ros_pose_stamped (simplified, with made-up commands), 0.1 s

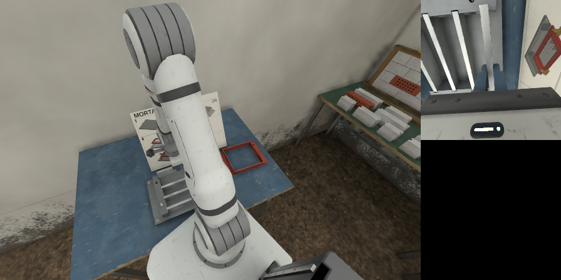R 400 -57 87, -1 0 -100, 96 -29 0, 10. Base. Head -40 50. Camera -17 100 772, 49 -42 -76, -64 -77 0
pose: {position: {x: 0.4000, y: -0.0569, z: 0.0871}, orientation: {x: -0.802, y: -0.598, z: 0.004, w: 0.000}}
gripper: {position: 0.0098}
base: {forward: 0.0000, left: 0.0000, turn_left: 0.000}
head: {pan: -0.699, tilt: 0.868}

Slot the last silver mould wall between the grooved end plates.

pose: {position: {x: 0.3999, y: -0.0555, z: 0.0849}, orientation: {x: -0.802, y: -0.598, z: 0.003, w: 0.001}}
gripper: {position: 0.0000}
base: {forward: 0.0001, left: 0.0000, turn_left: 0.000}
head: {pan: -0.696, tilt: 0.868}
